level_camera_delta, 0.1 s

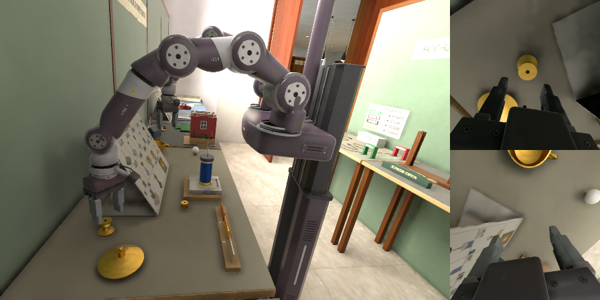R -259 280 1076, 0 100 0, 64 0 77, 78. L -288 407 528, 0 100 0, 45 0 89, 56. Base. Camera 484, 4 33 94, 99 -11 0

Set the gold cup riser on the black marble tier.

R500500500500500500500 L494504505500519500500
